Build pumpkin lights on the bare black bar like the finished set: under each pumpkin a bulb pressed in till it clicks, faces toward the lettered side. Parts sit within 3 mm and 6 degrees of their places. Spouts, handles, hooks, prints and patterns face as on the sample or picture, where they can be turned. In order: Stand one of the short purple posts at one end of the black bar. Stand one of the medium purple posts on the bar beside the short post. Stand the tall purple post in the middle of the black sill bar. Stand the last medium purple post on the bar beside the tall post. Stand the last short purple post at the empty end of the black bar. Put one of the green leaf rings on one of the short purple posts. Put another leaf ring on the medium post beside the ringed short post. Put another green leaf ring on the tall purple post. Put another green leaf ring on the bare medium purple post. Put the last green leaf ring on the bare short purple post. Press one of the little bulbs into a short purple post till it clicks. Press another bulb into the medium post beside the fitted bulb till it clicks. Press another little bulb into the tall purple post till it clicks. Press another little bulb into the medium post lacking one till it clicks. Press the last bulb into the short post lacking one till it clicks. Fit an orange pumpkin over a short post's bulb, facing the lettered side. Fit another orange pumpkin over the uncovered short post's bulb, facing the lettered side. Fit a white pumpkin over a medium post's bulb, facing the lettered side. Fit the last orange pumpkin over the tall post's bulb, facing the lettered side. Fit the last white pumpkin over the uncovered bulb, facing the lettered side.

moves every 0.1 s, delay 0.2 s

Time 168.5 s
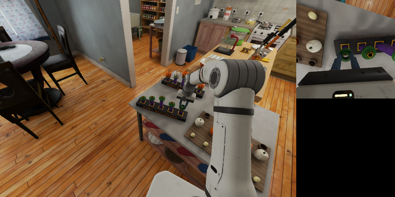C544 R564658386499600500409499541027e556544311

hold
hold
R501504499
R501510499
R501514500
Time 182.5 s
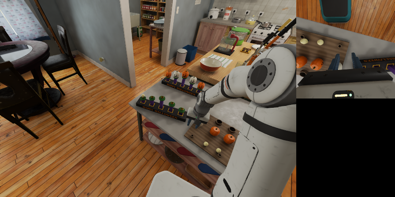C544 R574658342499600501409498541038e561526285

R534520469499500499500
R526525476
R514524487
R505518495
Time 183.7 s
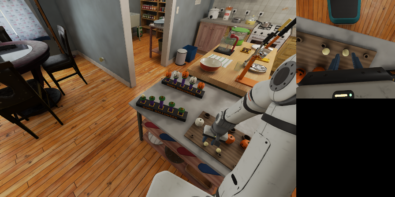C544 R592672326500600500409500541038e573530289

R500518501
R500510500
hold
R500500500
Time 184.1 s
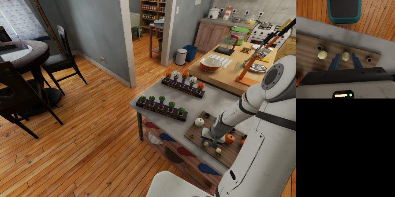C544 R592679326500600500409500541038e576535294

R500500500500500500462
hold
hold
hold
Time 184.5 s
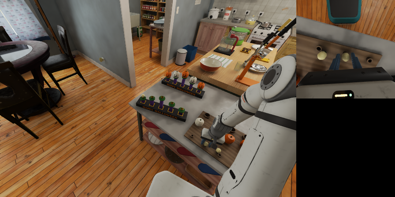C544 R592680326500600500409500541025e576535294

hold
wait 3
R500491500
R498482502
R489473510
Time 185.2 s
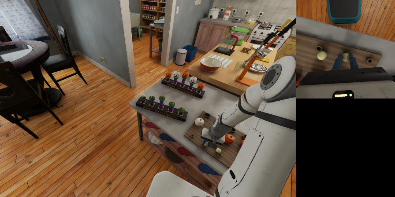C544 R592679326500600500409500541022e575534293

R478469521
R469470531
R464474536
R462478539
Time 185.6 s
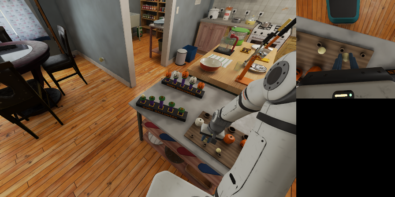C544 R586668331500600500409500541022e567529288

R461481540
R460483539
R461483539501500501500
R461483540
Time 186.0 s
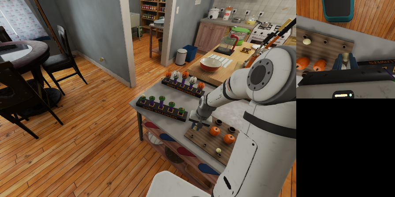C544 R571659347500600500409500541022e558529291

R461483540
R460484540
R460484540500500501500
R461483540
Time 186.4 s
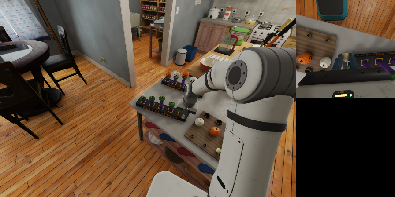C544 R555652364500600500409500541022e551532296

R461483540
R461484540
R460484540
R460485540
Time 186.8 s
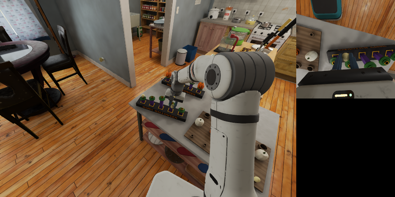C544 R539646381499600500409499541022e544537304

R460487540501500501500
R460492541
R461498540
R467511533
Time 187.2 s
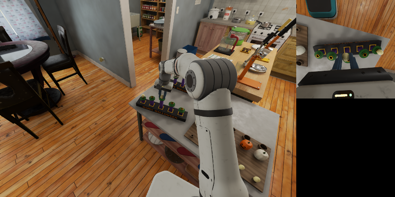C544 R523640397499600500409499541022e536548314

R476522524
R488524513
R496519505
R500510500
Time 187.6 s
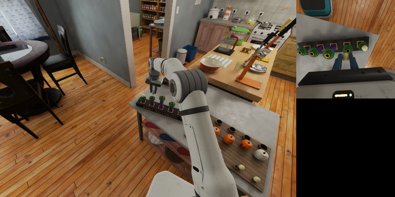C544 R511645410499600500409499541022e530561323

hold
hold
R500499500
hold
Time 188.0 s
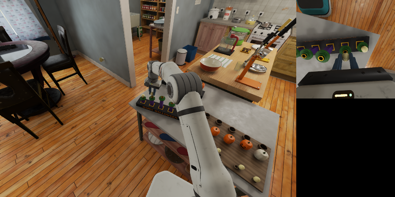C544 R510649410498600501409498541022e530562323

hold
R500505500
R500510500
R500514500
R500515500
R500516500
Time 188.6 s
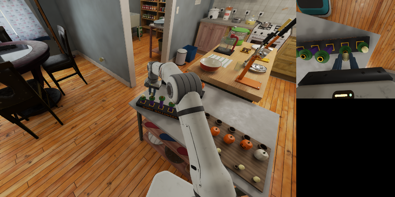C544 R510652410498600501409498541022e530563324

R500516500
R500520500
R499524500
hold
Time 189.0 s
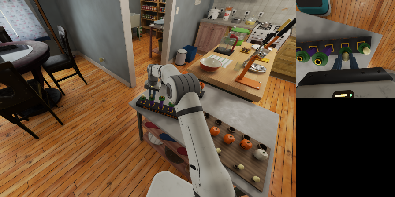C544 R510655412498600502409498541022e530564326

R499524500
hold
hold
R499510501
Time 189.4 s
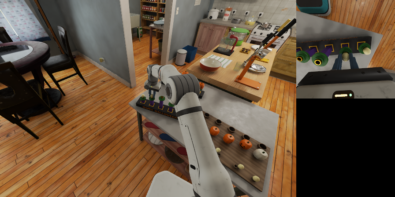C544 R510655412499600502409498541022e529564326

R499498501
R499495500
hold
hold
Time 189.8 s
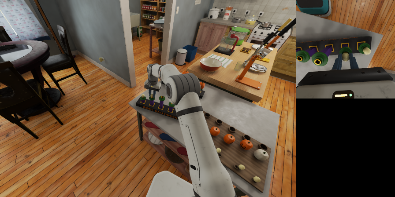C544 R510654410499600500409499541022e530563324

hold
hold
hold
R500501500
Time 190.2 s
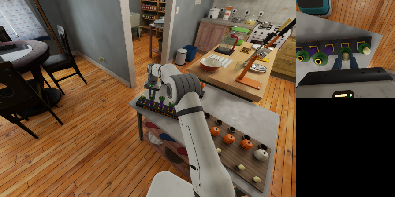C544 R510654410499600501409499541022e530563324

R500505500
hold
R499505500
R499504500
hold
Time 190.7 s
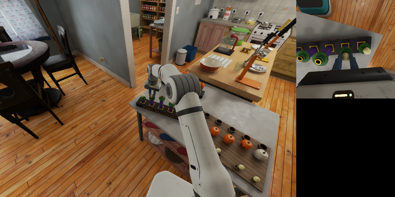C544 R510654410499600501409499541022e530564325

R499504500500500501512
hold
hold
hold
R501498500
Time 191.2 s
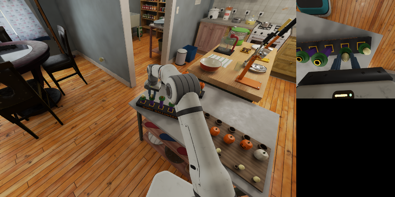C544 R510655410498600501409498541034e530564325

R500492500
R501484499
R504475496
R509472491500500500504
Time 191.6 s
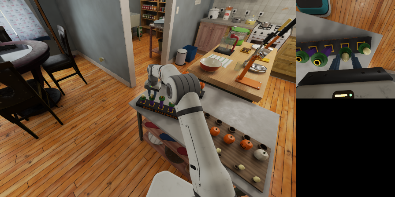C544 R510653410498600501409498541034e530563324

R521478480
R533488468
R541497462
R541502461
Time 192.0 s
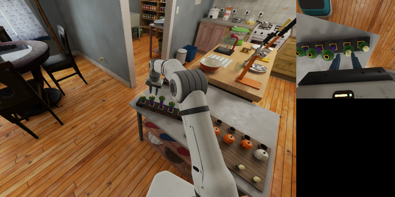C544 R518644403498600501409498541038e535551317

R541506461
R541508460499500499500
R541508460
R540508461
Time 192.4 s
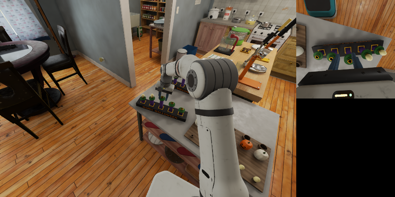C544 R535646387498600501409498541038e543540306

R541508462
R541509461
R541509461
R541508461500500499500
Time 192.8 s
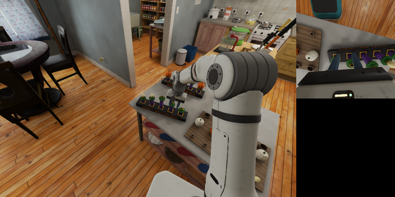C544 R549649372498600501409498541038e550533297

R541508461
R541508461
R541509462
R541509462
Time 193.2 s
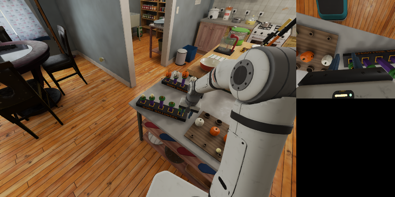C544 R566652356499600501409499541038e557528289

R541508461
R540508461499500499500
R540509462
R540511462
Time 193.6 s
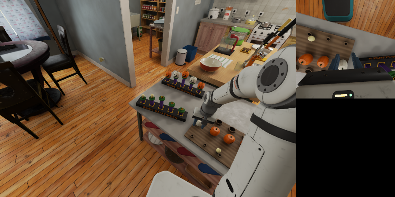C544 R584656338499600501409499541038e564526283

R541513462
R539516463
R533522468
R526526476
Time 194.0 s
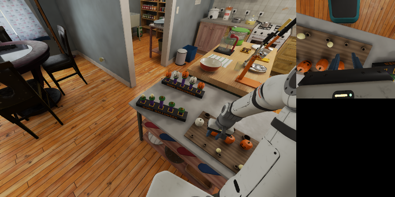C544 R598661324499600501409499541038e573526279

R515524487
R506518495
R500510499
hold
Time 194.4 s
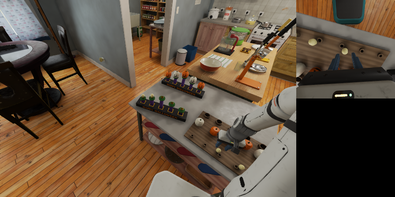C544 R607670316499600500409499541038e581530282

hold
hold
R500508500
R500516500
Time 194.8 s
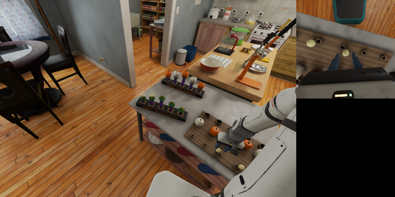C544 R607672316500600500409500541038e581530283

R500520500
R500518500
R499511500
hold
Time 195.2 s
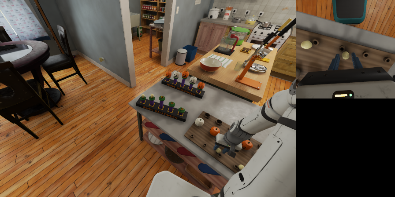C544 R607679315500600500409500541038e585534288

hold
R500499500500500499462
hold
hold
